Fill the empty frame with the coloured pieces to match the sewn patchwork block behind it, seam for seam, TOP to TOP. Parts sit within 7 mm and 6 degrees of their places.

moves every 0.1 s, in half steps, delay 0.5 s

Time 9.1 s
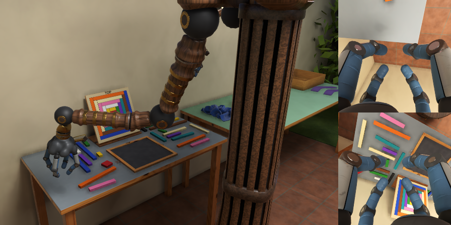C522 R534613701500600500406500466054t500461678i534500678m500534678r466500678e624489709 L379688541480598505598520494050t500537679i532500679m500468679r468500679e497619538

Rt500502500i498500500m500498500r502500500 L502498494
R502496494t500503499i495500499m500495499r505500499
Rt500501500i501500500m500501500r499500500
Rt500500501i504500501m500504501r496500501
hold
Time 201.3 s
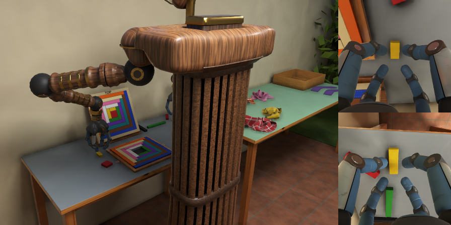C522 R516715796500600499498499400047t500467679i533500678m500533679r466500679e588594739 L396715649500600499486499401047t500534679i533500678m500467679r466500679e362594564

hold
R498496496
hold
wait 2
R500522497
R500544497
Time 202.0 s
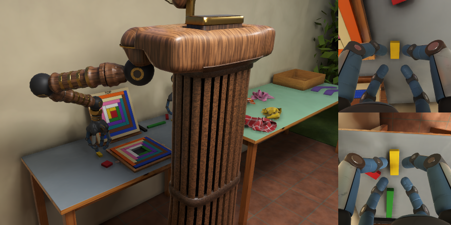C522 R516715796500600500498500400047t500467679i533500678m500533679r466500679e588594739 L396715649500600499486499401047t500534679i533500678m500467679r466500679e362594564

R501546496
R501534496501498501500e482524500
R502520494
R504508493t500504499i498500500m500497500r503500500
R505504494t500506499i496500500m500495500r505500500
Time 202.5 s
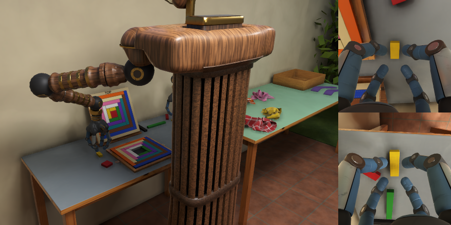C522 R516718796500600500497500400047t500467679i533500678m500533679r466500679e588595739 L396715649500600499486499401047t500534679i533500678m500467679r466500679e362594564

Rr505500500
Ri496500500m500496500r504500500
R500498497t500502499i497500498m500497498r504500498
Rt500503498i495499497m500495497r505500497
Ri496499498
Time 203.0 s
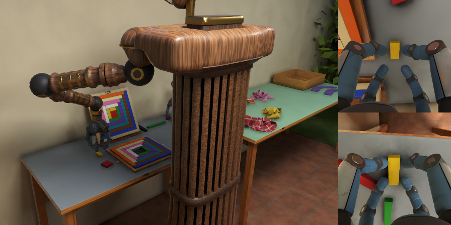C522 R516725795500600500498500400044t500469679i532500678m500532679r467500679e586600738 L396715649500600499486499401047t500534679i533500678m500467679r466500679e362594564

Rr503501499
Rm499497499
R500492497m498497499r502502499
R500484497i497498499
R500472497
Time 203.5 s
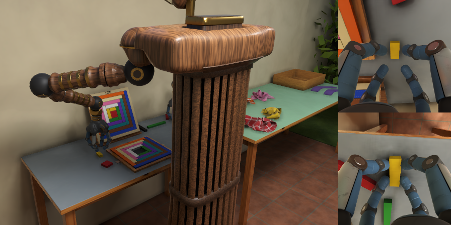C522 R516726795500600500498500400035t500473678i529501677m501528678r473499678e586601738 L396715649500600499486499401047t500534679i533500678m500467679r466500679e362594564

R500458497
R493452481499504499500
R480456456499514499500e503468505
R470468431500520500500e503468505
R462480413500524500500
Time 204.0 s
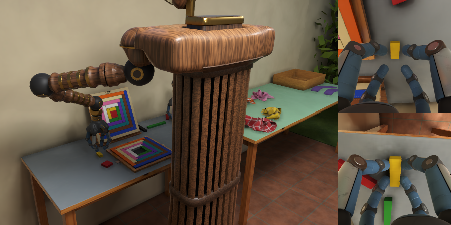C522 R517724795500600501498501400035t500473678i529501678m501528678r473499678e587600738 L396715649500600499486499401047t500534679i533500678m500467679r466500679e362594564

R459492402500528500500
R457498400500530500500e486502504
R459502402497532500500e480506504
R458502403497532500500e478510504
R457502400499534499500i497497498m498497499r502502499
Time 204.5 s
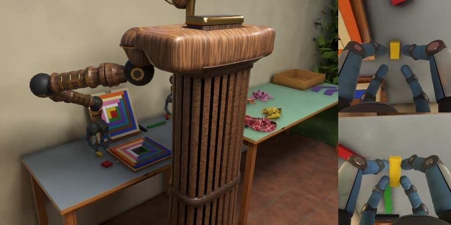C522 R512714784500600501487501401035t500473678i529501678m501527678r473499678e590591739 L396715649500600499486499401047t500534679i533500678m500467679r466500679e362594564

R459500402500534500500
R458500403500534500500
R458502403500536500500e466528502
R459502405500536500500e462530501
R460502406500536500500e463534499
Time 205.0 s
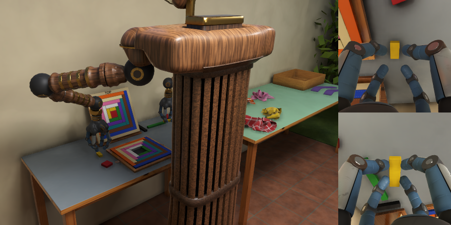C522 R500714758501600501459501409035t500473678i529501678m501527678r473499678e589591739 L396715649500600499486499401047t500534679i533500678m500467679r466500679e362594564

R459502405500536500500e460542497
R459502405500536500500e456544496
R459500405500534500500
R460502403499534499500
R460502403499534499500
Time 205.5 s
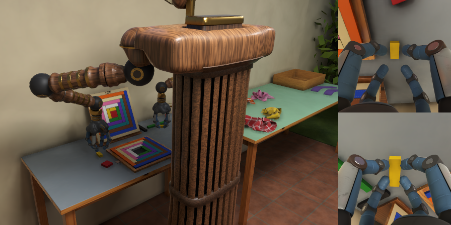C522 R489715732501600501431502428035t500473678i528500677m501527678r472499678e582597740 L396715649500600499486499401047t500534679i533500678m500467679r466500679e362594564

R459502405500534500500t500503499i497496499m497498499r502503499
R459500402501534501500e439550481
R459502402501534501500
R459502405500532500500
R460502403500530500500
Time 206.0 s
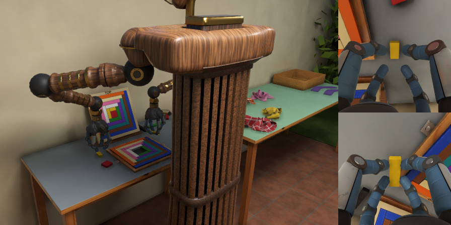C522 R478716706502600501411502454035t500473678i528500677m501527678r472499678e571609738 L396715649500600499486499401047t500534679i533500678m500467679r466500679e362594564

R460502403500528500500
R462502404501526501500e431548460
R467502420501522501500e438536464
R475500441499516501500
R487500464499508501500
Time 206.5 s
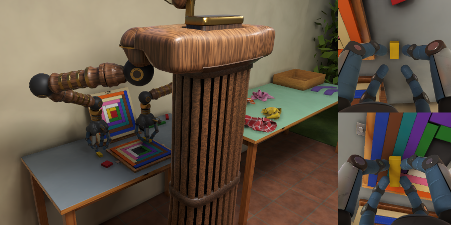C522 R466716680502600501401502484035t500473678i529500677m501528678r472500678e555624732 L396715648500600499486499401047t500534679i533500678m500467679r466500679e362594564

R496500486
hold
hold
R503498500
hold
